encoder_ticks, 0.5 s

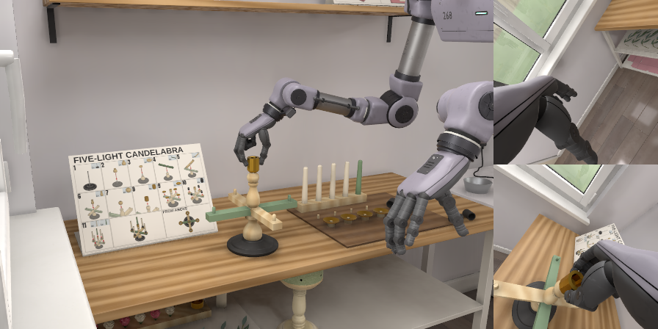R joints 0 12 104 10 -67 5, 481 -335 267, -1 1 -100, 100 -2 -1, 27, tips 15 25 124, 22 68 125, 5 66 125, -12 42 57, -27 39 52. L joints -22 10 132 0 -82 0, 317 326 303, -15 17 -97, -99 4 16, 96, tips 15 12 123, 26 -105 124, 5 -106 125, -16 -106 122, -40 -102 103. Torso joints 790. Base. Camera 735 995 618, -17 -95 -26, -98 17 0
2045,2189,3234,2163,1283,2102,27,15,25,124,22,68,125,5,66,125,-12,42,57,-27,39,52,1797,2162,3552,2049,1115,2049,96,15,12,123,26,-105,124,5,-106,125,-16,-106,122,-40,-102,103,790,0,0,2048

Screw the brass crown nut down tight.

2146,1998,3059,1616,1112,2806,12,18,51,115,21,53,122,5,55,121,-12,42,56,-27,40,51,1798,2161,3552,2050,1115,2048,96,15,12,123,26,-105,124,5,-106,125,-16,-106,122,-40,-102,103,790,0,0,2048
